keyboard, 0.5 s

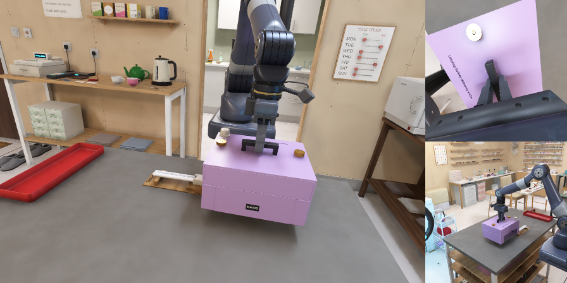R 130 232 539, 0 100 1, -19 1 -98, 16. Base. Camera 1290, 2 39 92, 100 -6 0

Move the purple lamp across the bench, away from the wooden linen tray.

> d43 f25 w65 x9
